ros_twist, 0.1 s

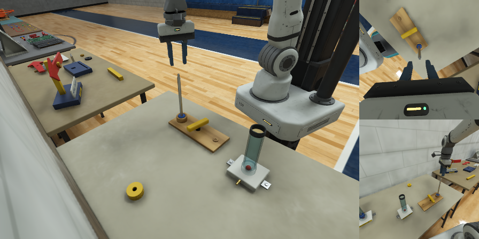R 456 -85 276, 1 0 -100, 97 -25 1, 35. Base. Camera 720 508 519, -31 -73 -61, -90 44 -7

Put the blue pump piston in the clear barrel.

twist: {linear: {x: 0.005, y: -0.001, z: -0.036}, angular: {x: 0.00, y: 0.00, z: 0.00}}
gripper: {position: 0.035}
cmd_vel: {linear: {x: 0.000, y: 0.000}, angular: {z: 0.00}}
